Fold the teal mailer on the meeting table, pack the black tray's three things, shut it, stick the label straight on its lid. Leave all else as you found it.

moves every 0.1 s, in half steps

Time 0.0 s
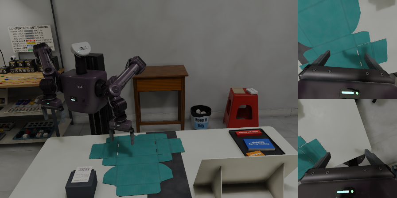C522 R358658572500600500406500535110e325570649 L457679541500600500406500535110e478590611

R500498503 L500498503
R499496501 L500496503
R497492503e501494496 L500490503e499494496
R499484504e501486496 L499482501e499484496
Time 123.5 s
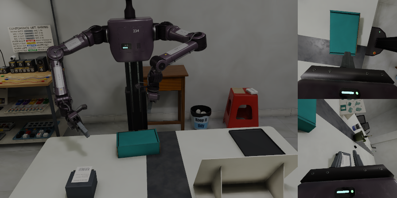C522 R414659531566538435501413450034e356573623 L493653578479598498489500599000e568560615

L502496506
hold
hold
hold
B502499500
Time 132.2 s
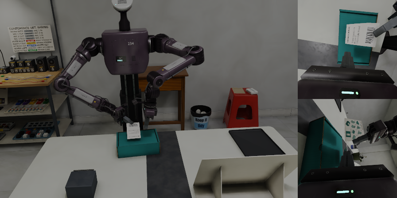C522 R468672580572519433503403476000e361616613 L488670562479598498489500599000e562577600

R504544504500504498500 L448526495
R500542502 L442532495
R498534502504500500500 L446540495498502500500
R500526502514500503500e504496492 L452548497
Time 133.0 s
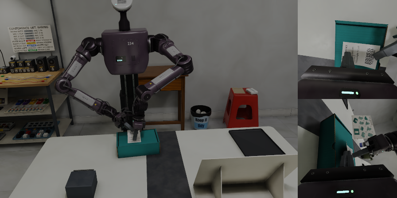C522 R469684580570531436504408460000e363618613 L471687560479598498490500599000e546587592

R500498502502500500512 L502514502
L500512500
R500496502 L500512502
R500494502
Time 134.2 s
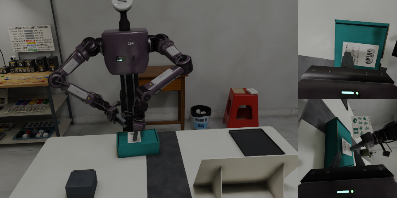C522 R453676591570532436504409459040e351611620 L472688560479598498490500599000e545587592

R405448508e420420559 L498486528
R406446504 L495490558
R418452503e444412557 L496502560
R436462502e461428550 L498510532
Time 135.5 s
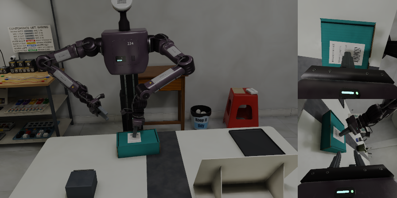C522 R430664591570532436504409459040e332586637 L470688571479598498490500599000e548589594

L495492558
L496502560500500500500
L498508532
L502512506e494502498
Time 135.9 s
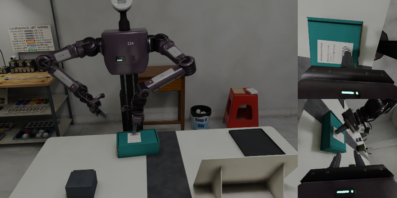C522 R430663591570531436504409459040e332586637 L469688580479598498490500599000e550590595

L502516500e494502498
L502512500
L502512500
hold
hold
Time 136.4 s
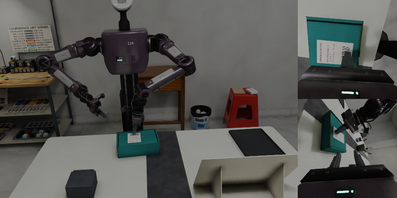C522 R430664591570531436504409459040e332586637 L469689580479598498490500599000e550590595

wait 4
R502498500
hold
hold
hold
L510478503500494502540
L520446505498490502500
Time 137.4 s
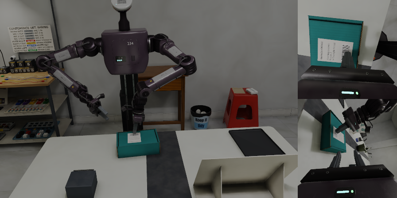C522 R430664591570532436504409459040e332586637 L471685580479598497486500599000e551589596

L543432513498488504500
L569438522498488504500
L585454525498488504500e579462557
L591468526500488502500
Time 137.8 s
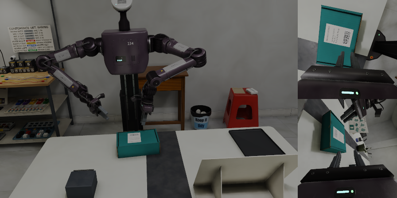C522 R430663591570531436504409459040e332586637 L486673584477597493477501597026e567581605

L591474526500490502500
L591476526500490502500
L593478528500488502500
L589478527498488502500
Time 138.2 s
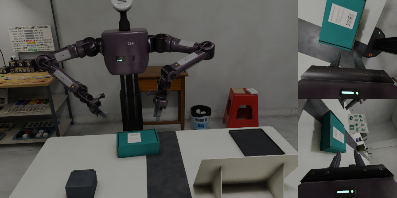C522 R430663591570532436504409459040e332586637 L506668590476597491469501595040e583576626

L573480522498488502500
L553484515500490502500
L528492508500494502500
L508498502
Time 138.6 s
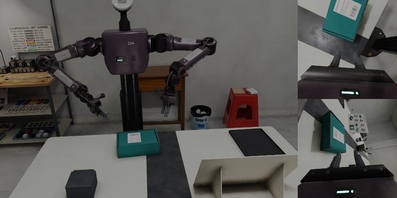C522 R430663591570532436504409459040e332586637 L516665592475596488463502593040e589573642

hold
L500500502
hold
hold
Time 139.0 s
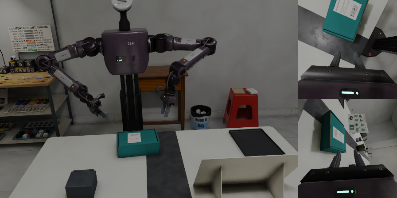C522 R430663591570532436504409459040e332586637 L516665592475596488463502593040e589573642

hold
hold
hold
hold
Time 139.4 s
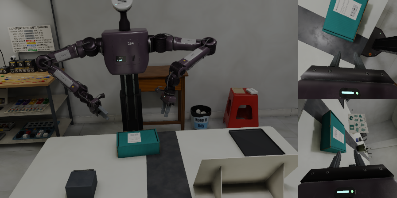C522 R430663591570532436504409459040e332586637 L516665592475596489463501593040e589573642

hold
hold
hold
hold
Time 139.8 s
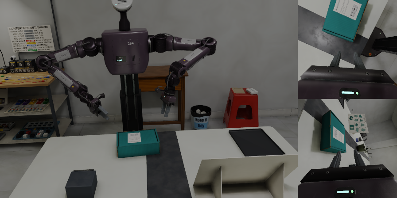C522 R430663591570532436504409459040e332586637 L516665592475596489463501593040e589573642

done
